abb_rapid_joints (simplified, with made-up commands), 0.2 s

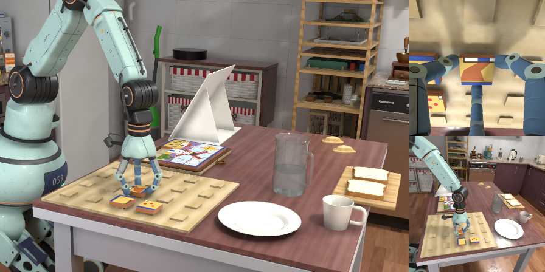R joints 28 25 106 8 40 -88, 397 -223 30, -1 1 -100, 59 81 0, 52, tips 0 -35 146, 30 18 146, -28 16 145. Torso joints 176. Base. Camera 852 -1445 527, -22 94 -26, 97 23 4
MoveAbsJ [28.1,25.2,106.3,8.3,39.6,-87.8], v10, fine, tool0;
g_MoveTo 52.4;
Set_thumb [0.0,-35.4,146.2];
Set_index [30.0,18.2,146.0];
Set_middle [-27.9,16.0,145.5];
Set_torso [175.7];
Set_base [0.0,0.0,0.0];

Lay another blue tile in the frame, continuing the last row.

MoveAbsJ [28.1,25.1,106.3,8.2,39.6,-87.8], v10, fine, tool0;
g_MoveTo 36.6;
Set_thumb [0.0,-28.6,145.3];
Set_index [22.9,12.8,144.7];
Set_middle [-22.5,13.1,144.5];
